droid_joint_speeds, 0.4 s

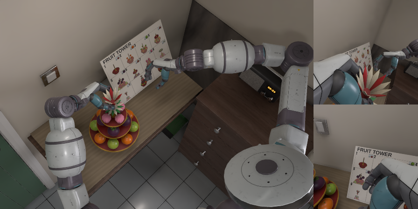R joints 126 64 -107 115 -107 43 -110, 717 -197 258, 0 45 -90, 100 -1 -1, 43, tips 21 26 153, 30 90 155, 6 90 154. L joints 83 32 -36 87 103 -86 19, 721 58 360, -55 -50 -67, -71 70 6, 26, tips 21 -34 153, 30 -80 155, 5 -81 154. Torso joints 491. Base. Camera 193 463 1577, 28 -39 -88, -70 -71 9

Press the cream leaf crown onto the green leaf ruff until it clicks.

[0.00, 0.00, 0.00, 0.00, 0.00, 0.00, 0.00, 0.63, 0.000, 0.000, 0.000, 0.000, 0.000, 0.000, 0.000, 0.000, 0.000, 0.00, 0.00, 0.00, 0.00, 0.00, 0.00, 0.00, 0.67, 0.000, 0.005, 0.000, 0.000, -0.007, 0.000, 0.000, -0.007, 0.000, 0.000, 0.000, 0.000, 0.000]
